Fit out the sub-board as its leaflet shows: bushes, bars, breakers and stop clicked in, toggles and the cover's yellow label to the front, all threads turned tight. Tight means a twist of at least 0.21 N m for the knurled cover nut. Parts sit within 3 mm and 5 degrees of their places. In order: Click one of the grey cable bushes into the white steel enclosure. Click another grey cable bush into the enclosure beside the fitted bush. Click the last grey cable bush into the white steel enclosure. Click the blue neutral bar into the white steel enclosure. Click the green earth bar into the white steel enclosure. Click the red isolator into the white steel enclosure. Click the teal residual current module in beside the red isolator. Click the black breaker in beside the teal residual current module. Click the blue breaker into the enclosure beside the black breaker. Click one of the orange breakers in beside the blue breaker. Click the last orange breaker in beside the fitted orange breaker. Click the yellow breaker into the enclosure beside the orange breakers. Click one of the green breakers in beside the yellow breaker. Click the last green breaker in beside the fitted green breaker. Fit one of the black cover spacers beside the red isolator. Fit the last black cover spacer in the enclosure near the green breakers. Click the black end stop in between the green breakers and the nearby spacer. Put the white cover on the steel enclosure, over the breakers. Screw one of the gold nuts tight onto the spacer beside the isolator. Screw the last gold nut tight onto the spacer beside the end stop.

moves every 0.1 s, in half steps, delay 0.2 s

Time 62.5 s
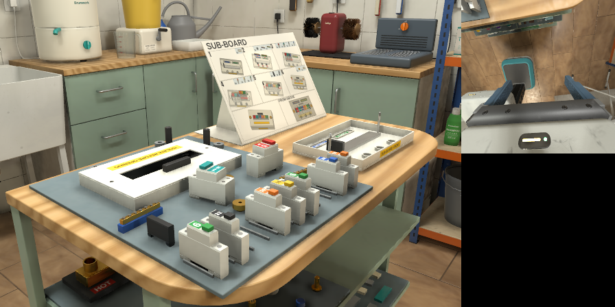C520 R640519458500600500569500573110e640433370

hold
B503500500
B510500502
B520500503
B530500506
B537500508
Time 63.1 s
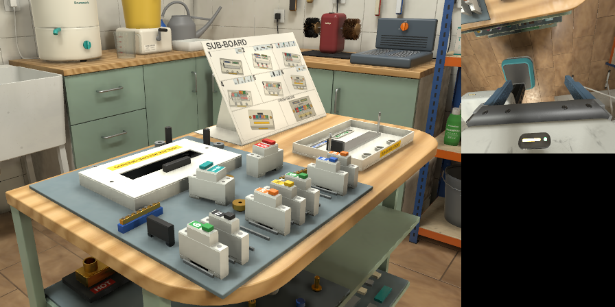C520 R638519459499600501569500573110e639433371

B542501511
B546501512
B547501512
B544501512
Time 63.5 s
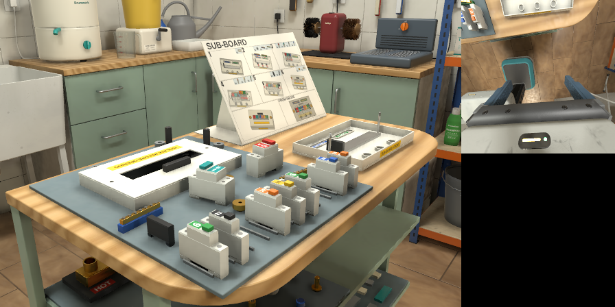C520 R624519471499600501568500574110e628433381

B539501510
B533501508
B524502506
B513502503
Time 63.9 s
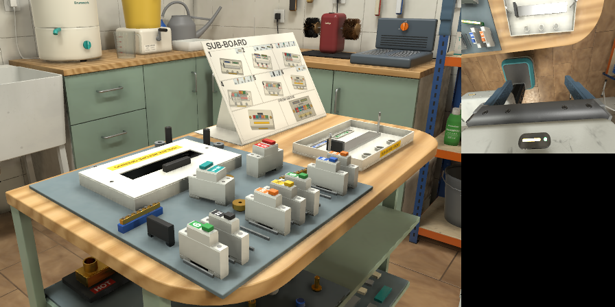C520 R607519484500600500566500575110e611433396

B508502500
B513502499
B524502499
B532502497
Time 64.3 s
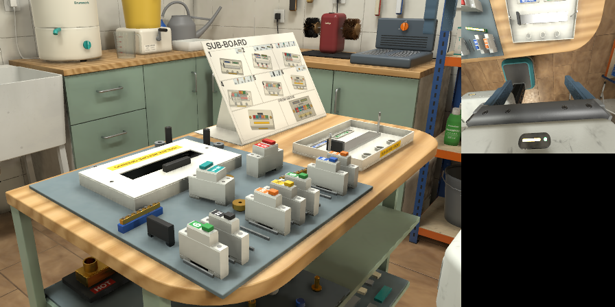C520 R603519486499600501565500576110e608433398

B535501495
B532501495
B525501494
B514501494
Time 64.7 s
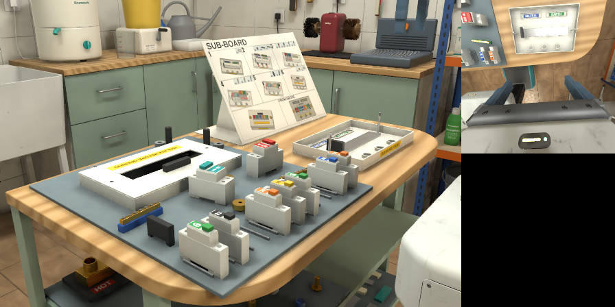C520 R591520495500600500564500576110e598433406

hold
hold
hold
hold
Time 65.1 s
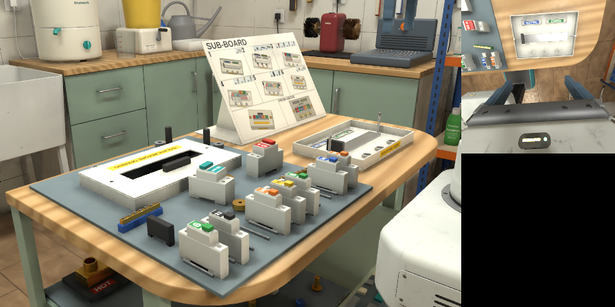C520 R588519498500600500565500576110e592433410

hold
hold
R488504501500500500460 B500500500
R473512504500502500460
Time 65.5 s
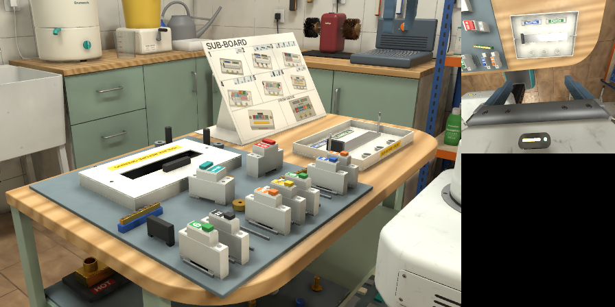C520 R588519498500600500565500576110e592433410

R450524506500504500460
R431534508500506500500
R415542513500508500460
R405546515500508500460
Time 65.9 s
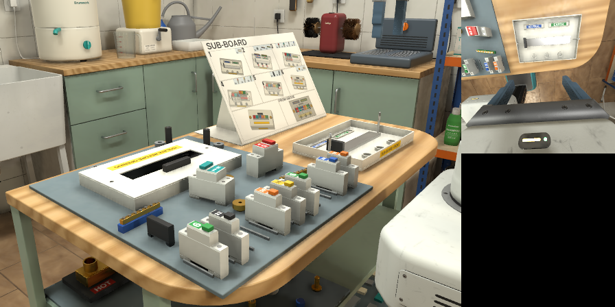C520 R578524499500600500567500574091e590434414

R402548513500508500460
R402546511502508501500
R403546514501508503500
R403546514501508503500
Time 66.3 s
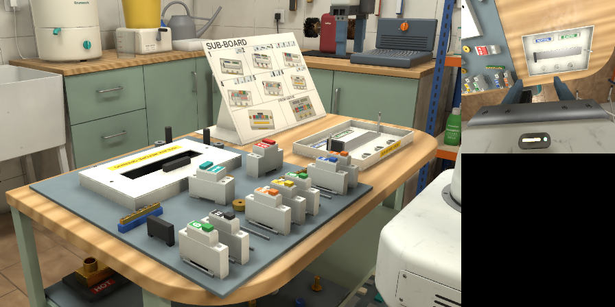C520 R560533502501600500571500571060e585436420

R402548513500508500500
R402548513500508500500
R402548513501508503500
R403548514501508503500
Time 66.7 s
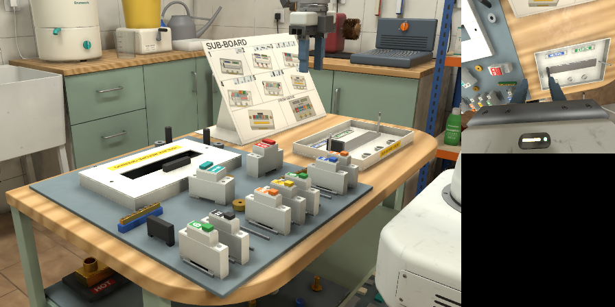C520 R536544505501600500575500566042e572443432

R403546514500508500500
R403546514500508500500
R404548512502508501500
R404548512501508503500
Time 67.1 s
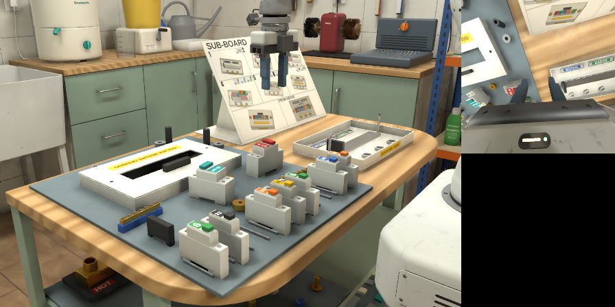C520 R518553507501600500579500561042e563449439

R404548512501508503500
R411550513500508500500
R426556510500506500500
R445564508502504501500
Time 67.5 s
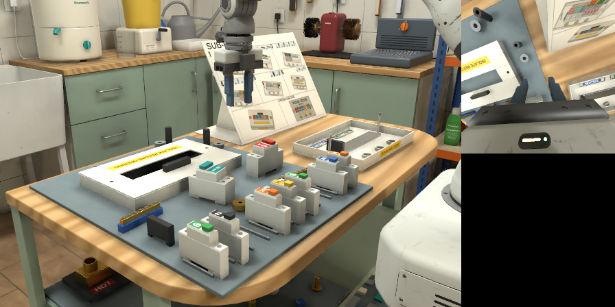C520 R495565510501600500583500556042e547464447

R469566504
R486562502
R495550502
R499534502
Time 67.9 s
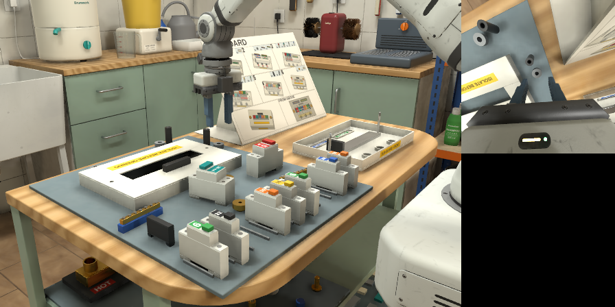C520 R487577511501600500584499554042e540472451

R500516500
hold
hold
hold
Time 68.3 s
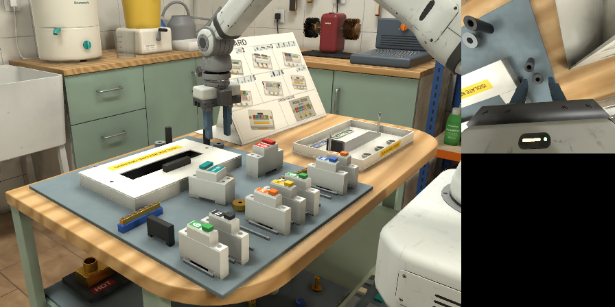C520 R486584511500600500584500554042e538476453

hold
R502512496499502502500
R503524495
R503528495
R502524496
R501514498
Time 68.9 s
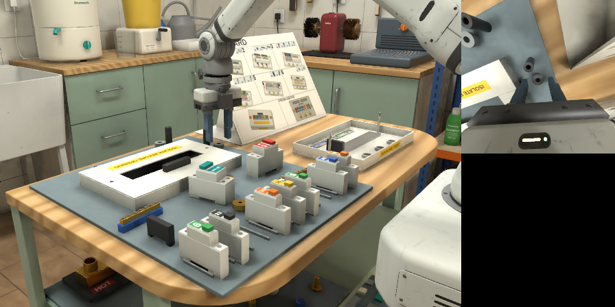C520 R487586511500600500584500554042e538477453

hold
hold
hold
R500500500498500499460
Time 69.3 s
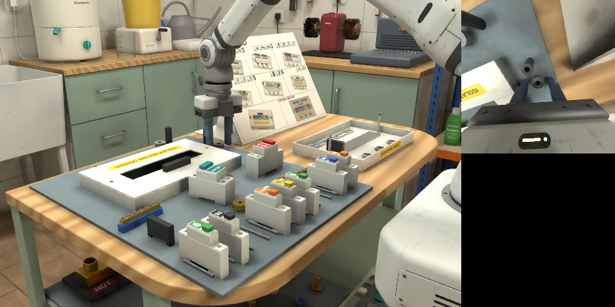C520 R487589510500600500584500554042e537478454

R501500498498500499460
R501500498500500500461
hold
hold
hold
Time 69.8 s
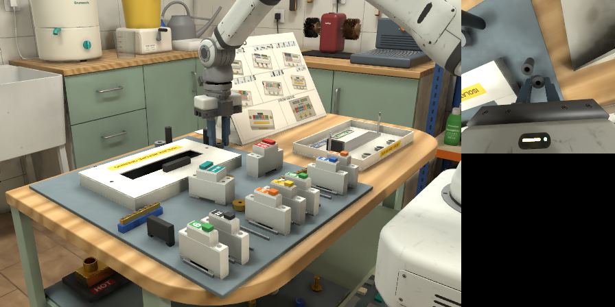C520 R487589510500600500584500554026e537478454

R500492500
R500480500
R500460500
R500436500
R507418499
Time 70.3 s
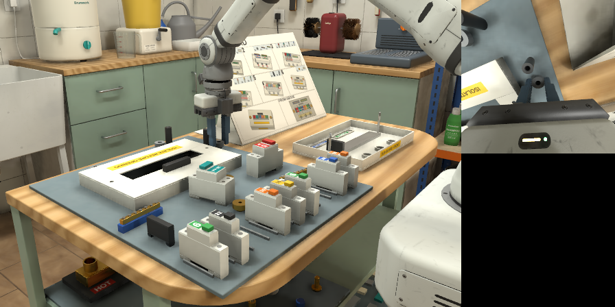C520 R487588510500600500584500554026e538477453

R519412498
R543426495
R572452489
R595476485
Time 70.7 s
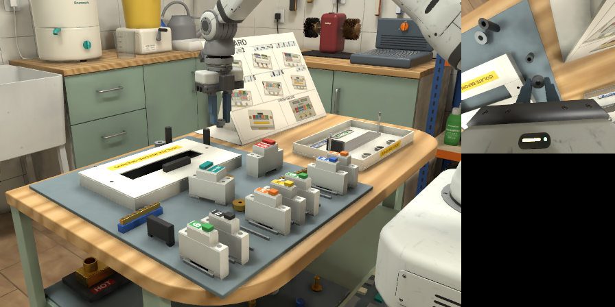C520 R489570510499600500584501554026e544466448

R605490483
R609498483
R609500483
R609498483
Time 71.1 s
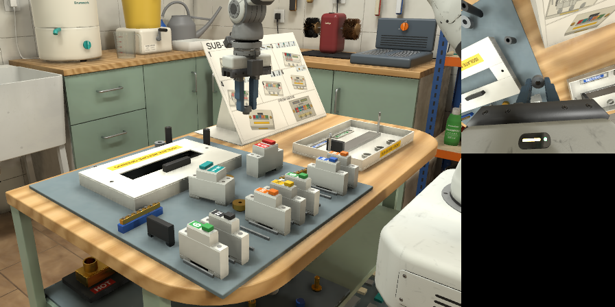C520 R510565507499600500584501554026e557455444

R607498482
R609498483
R609498483
R610498481
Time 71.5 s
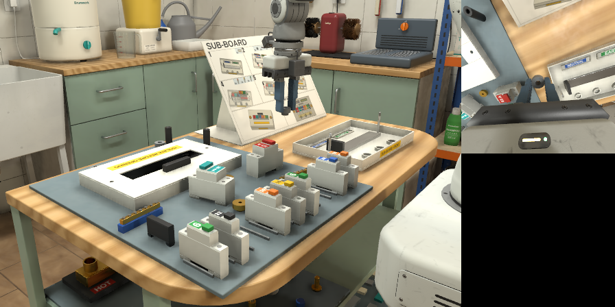C520 R533565503499600500584501554026e569448440

R607500482
R607502482
R606504484
R593516484
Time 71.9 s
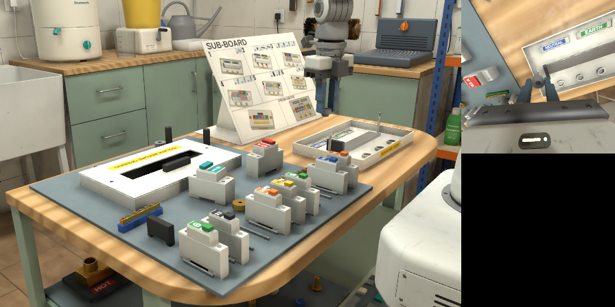C520 R557565500499600500584501554026e580443436

R572538489
R546556494
R521562497
R508554497
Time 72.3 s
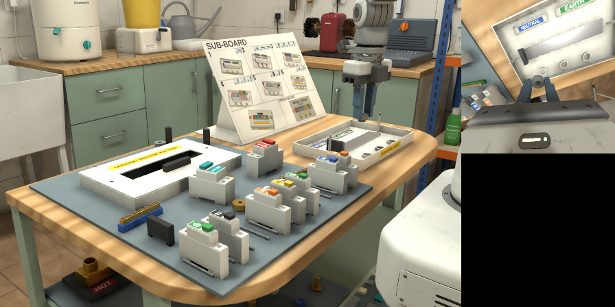C520 R575571497500600500584501554026e586444438

R503542499
R500526500
hold
hold
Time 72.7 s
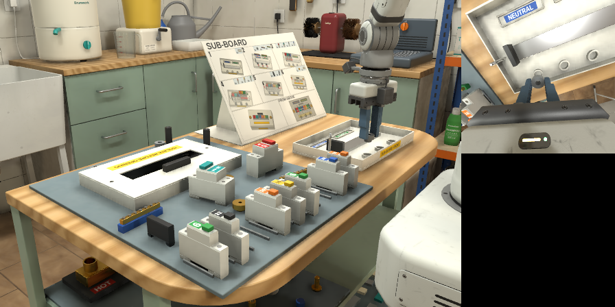C520 R577581497500600500584500554026e585447444

hold
R500500500500498500500
hold
hold
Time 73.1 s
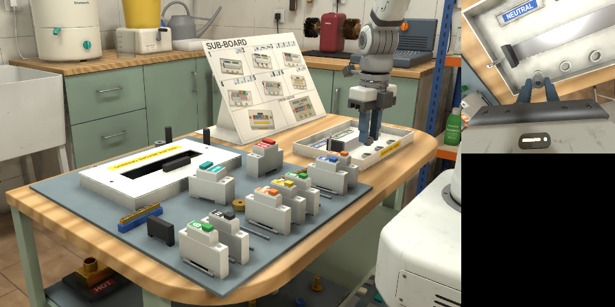C520 R577582497500600500584500554026e585448445

hold
R502508501
R502518501503500499500
R502528501
R501532498
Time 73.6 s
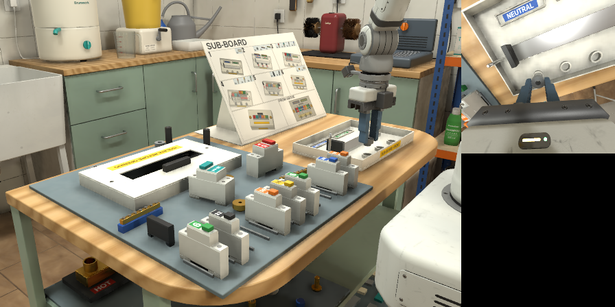C520 R577583497500600500584500554026e585448445

R501528498
R500522500
R500526500
R499532502
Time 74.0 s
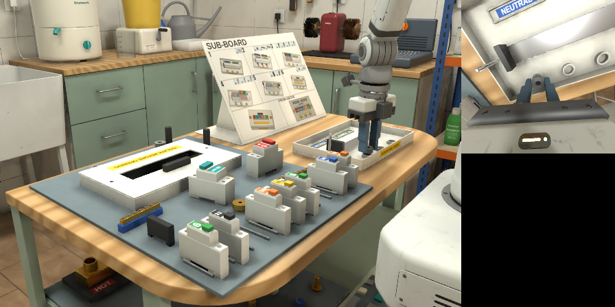C520 R577588497500600501584499554026e584451449

R499534506
R497536505
hold
hold
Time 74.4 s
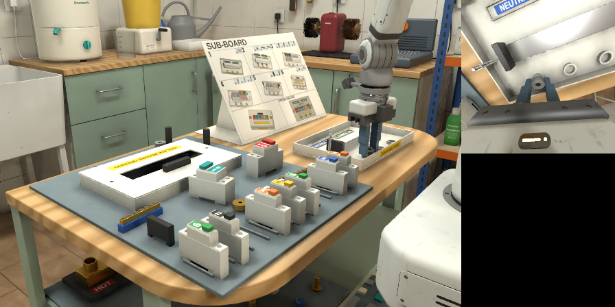C520 R577590496501600501584499555026e584452451

hold
R498518504
R498510504
R498502504
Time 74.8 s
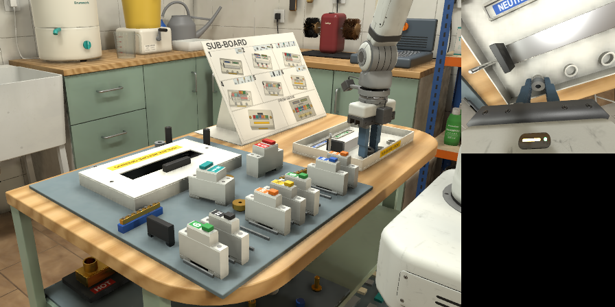C520 R577591497501600501584499555026e584453451

R500494504
hold
R501494503
hold
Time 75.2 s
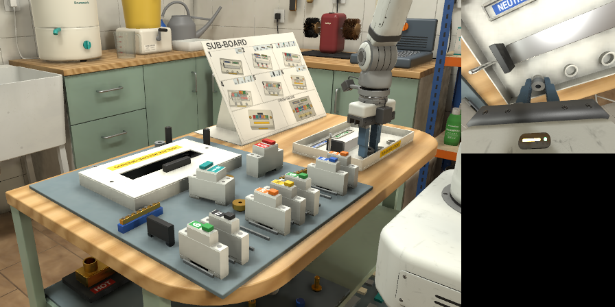C520 R577591497500600501584499554026e584452450

hold
R498494499
R500486500
R500482500
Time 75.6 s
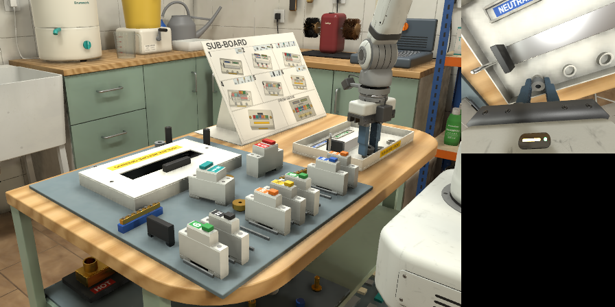C520 R577590497500600501584499554026e584452450

R500484500
R500492500
hold
hold
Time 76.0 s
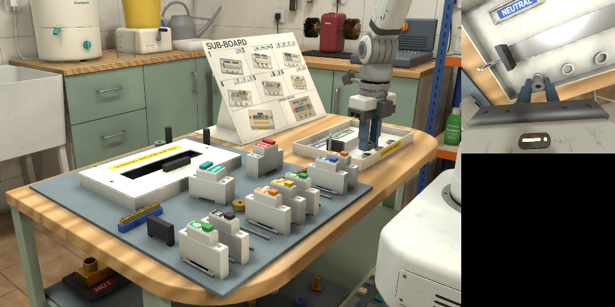C520 R577587497500600501584499554026e585450448

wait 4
R499500511
R498500521
R499502529
R498504530499502502500
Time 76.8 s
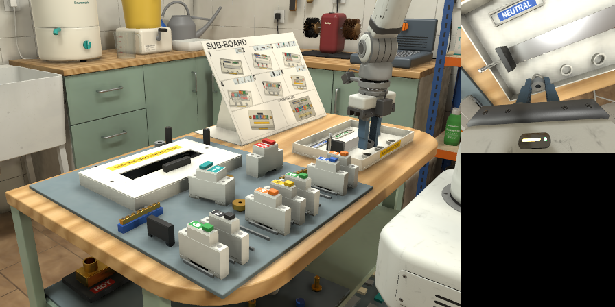C520 R577587499500600501584499554026e584451449

R497508528
R499512520
R500514509
R501514503
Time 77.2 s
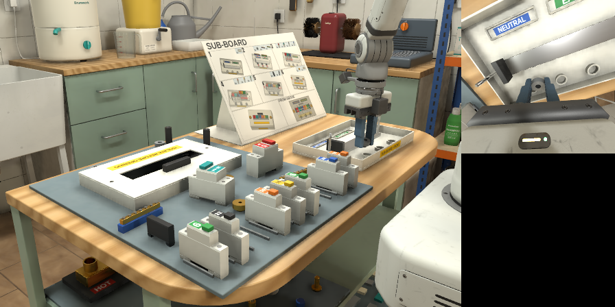C520 R576588505500600500584500554026e584454453

R500514500
R500514500
hold
R500502500
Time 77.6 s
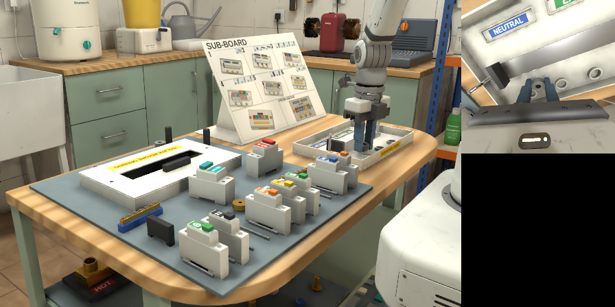C520 R576591505500600500584500554026e584455454

hold
hold
R500500500500500500515
hold
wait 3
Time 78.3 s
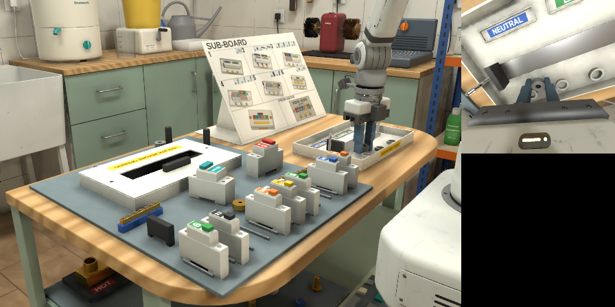C520 R576592505500600501584500554033e584456455

hold
R499498502
R499494502
R499490502
R499490502
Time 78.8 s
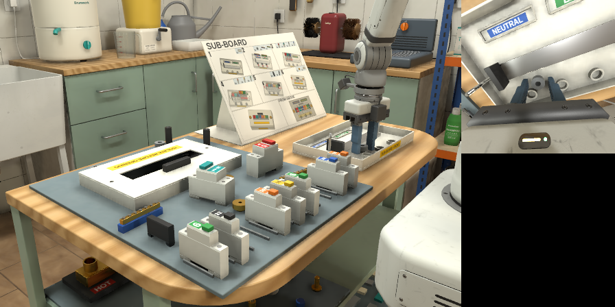C520 R576592505500600501584500554041e584456455

R499492502
hold
hold
hold
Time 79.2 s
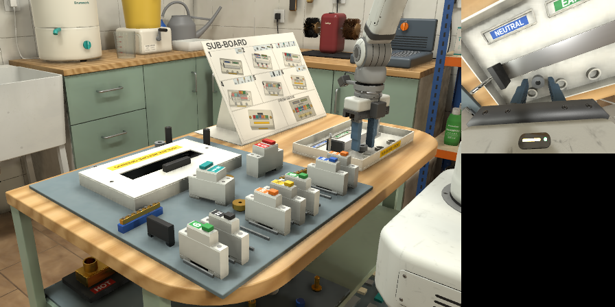C520 R576590506500600501584500554041e584455454

hold
hold
hold
hold
R500500500500500500460
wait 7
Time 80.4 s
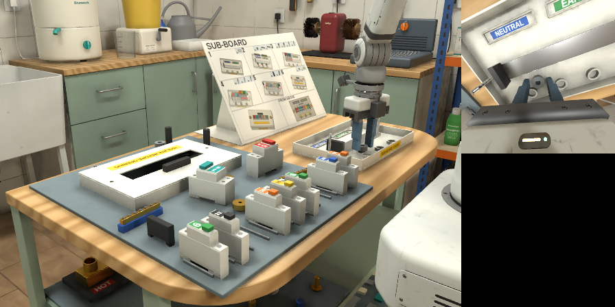C520 R576590506500600501584500554027e584455454

hold
hold
R500494500
R500482500
R500472496
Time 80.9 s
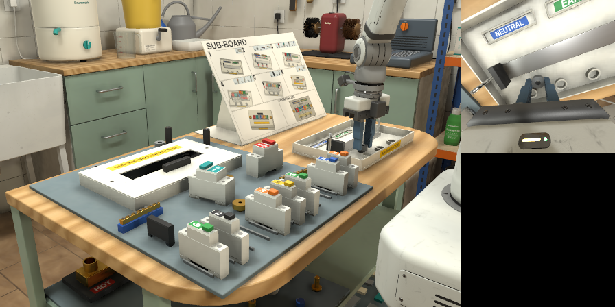C520 R576590506500600501584500554026e584455454

R502464487
R502468479
R504482466
R503494463
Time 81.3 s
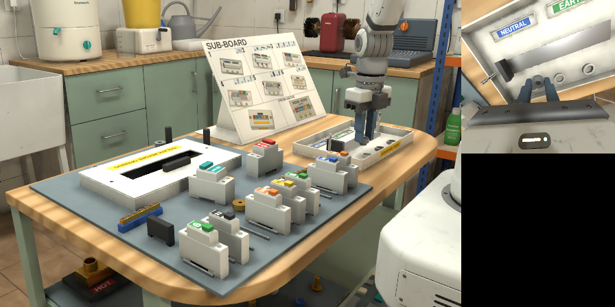C520 R576583503500600501584500554026e585450448

R503496468
R502498479498500499500
hold
hold
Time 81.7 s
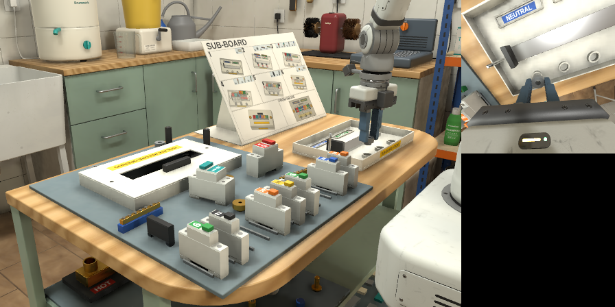C520 R577582497500600501584500554026e585448444

hold
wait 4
R500508500
R500518500
R500526500
